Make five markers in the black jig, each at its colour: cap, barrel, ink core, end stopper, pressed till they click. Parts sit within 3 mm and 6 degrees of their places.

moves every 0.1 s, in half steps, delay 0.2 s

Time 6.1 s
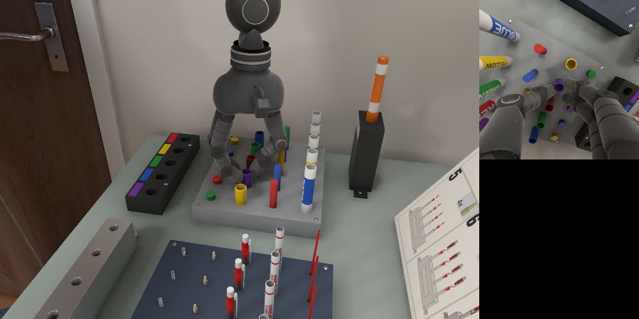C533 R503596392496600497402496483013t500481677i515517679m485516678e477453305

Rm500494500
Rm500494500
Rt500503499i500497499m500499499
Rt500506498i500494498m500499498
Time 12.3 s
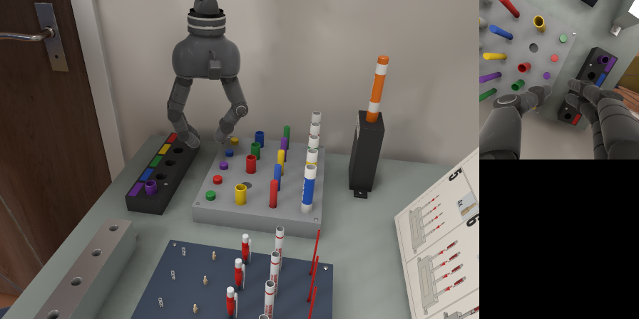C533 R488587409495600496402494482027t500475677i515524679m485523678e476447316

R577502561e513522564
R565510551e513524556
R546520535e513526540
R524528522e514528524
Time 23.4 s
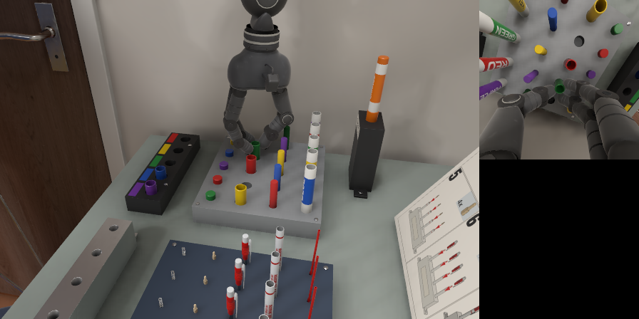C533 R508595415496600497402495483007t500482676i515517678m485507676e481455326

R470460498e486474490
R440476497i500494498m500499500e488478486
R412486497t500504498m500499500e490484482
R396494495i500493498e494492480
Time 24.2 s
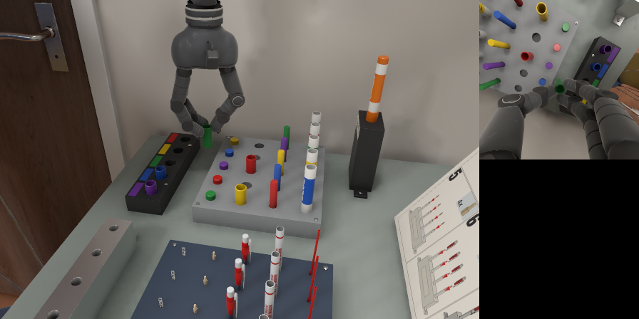C533 R482586413497600497402496483005t500483676i515517678m485505676e476446320

R442520497
R474526500
R492524500
hold
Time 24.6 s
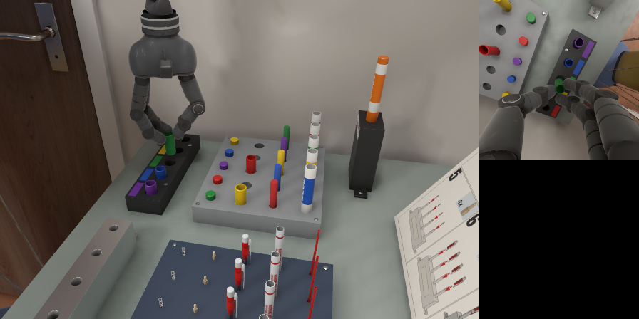C533 R467589412497600497402496483005t500483676i515516678m485504675e476447320

R498502502
hold
hold
hold
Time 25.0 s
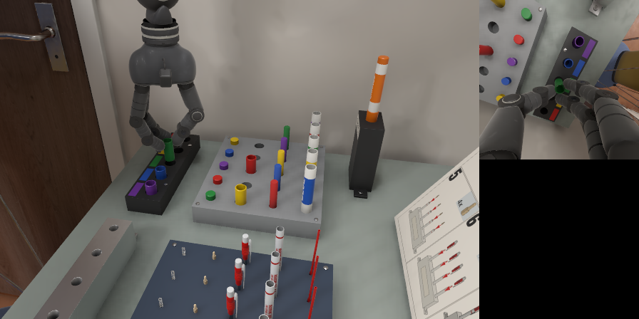C533 R466592412496600497402495483005t500483676i515516678m485504675e477449321

R498502500
R498506500
R498512500
R498516502
R498522502
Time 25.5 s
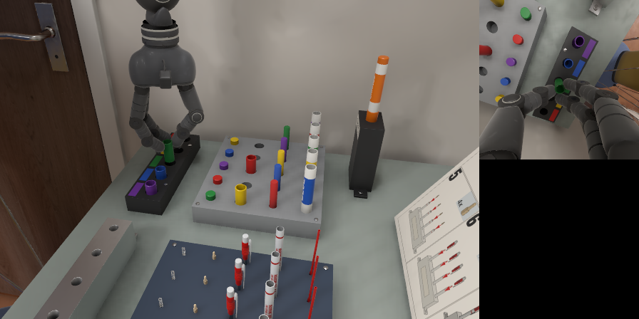C533 R466593411496600497402495483005t500483676i515516678m485504675e478450321

R498524502
R498522502
R498514502
hold
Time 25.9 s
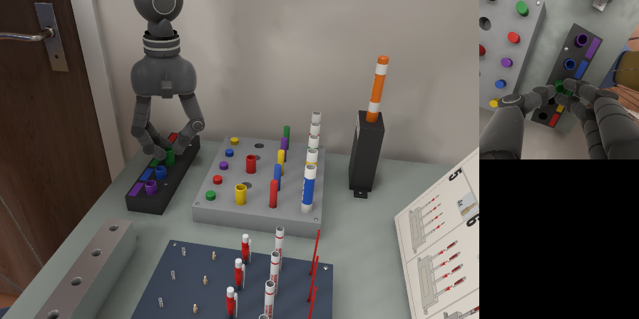C533 R466597411496600497402495483005t500483676i515516678m485504675e480453322

R498500502
hold
hold
R498496502t500502499i500496498
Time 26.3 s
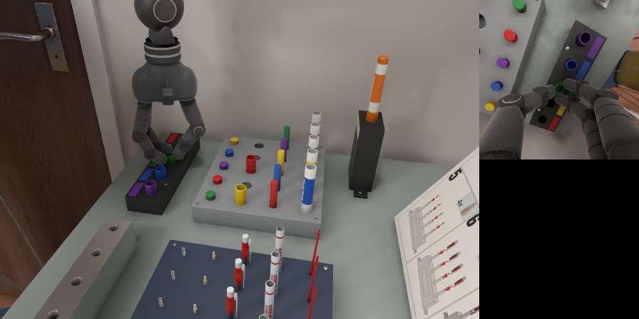C533 R467600411496600497402495483005t500483676i515516678m485504675e480455323

R498494502t500501500i500499500
Rt500499500i500502500m500502500
Rt500497500i500503500m500503500
R498496500t500496500i500504500m500505500
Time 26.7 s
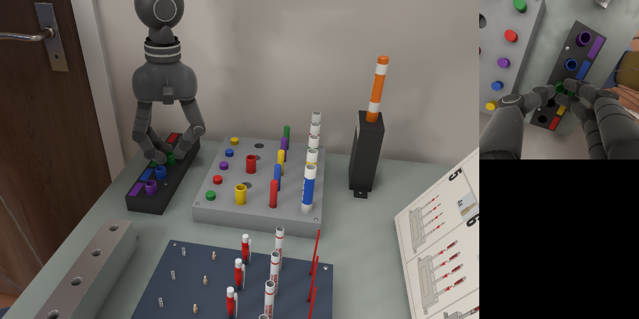C533 R467599412496600497402495483006t500482676i515517678m485504675e480455322

Rt500492500i500507500m500513501
Rt500495500i500504500m500515502
Rm500513502
Rm500508502
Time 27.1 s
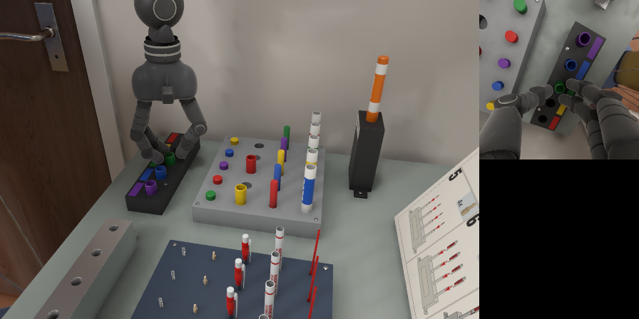C533 R467599411496600497402495483019t500476676i515523678m485513676e480455322

Rt500500501
R498496502
R500482500m500501500e494486494
R506466494e486476484
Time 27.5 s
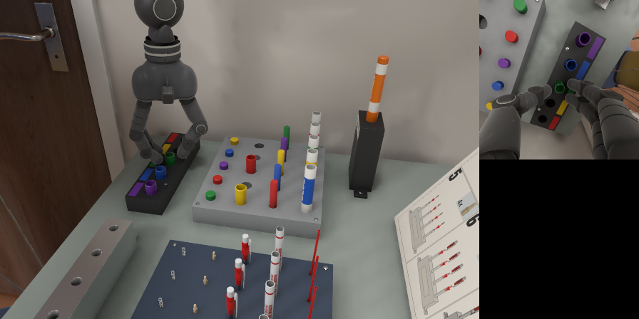C533 R467599411496600497402495483026t500475677i515524678m485523678e480455322

R522460480e484476466
R538468464e487486452
R559476449e489492438
R571484437e489498434
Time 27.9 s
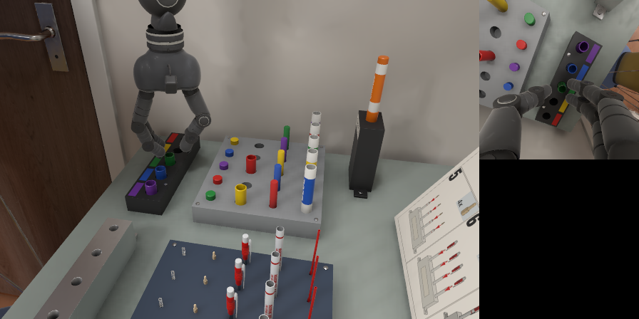C533 R470593408496600497402496483026t500475677i515524678m485524678e478450319

R577488431e487500434
R577488431e487500438
R575490433e489502444
R571494437e491504454
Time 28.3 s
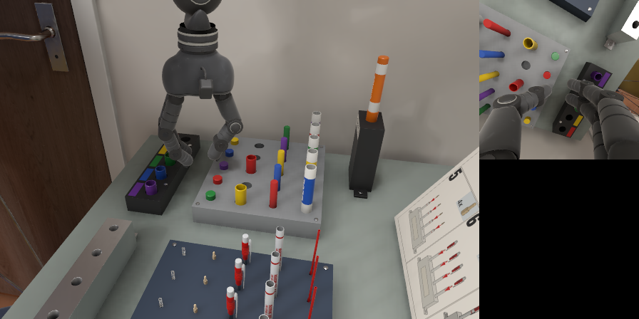C533 R485590395495600497402495483026t500475677i515524678m485524678e475449305

R557508451
R538522465
R518530484
R506528496
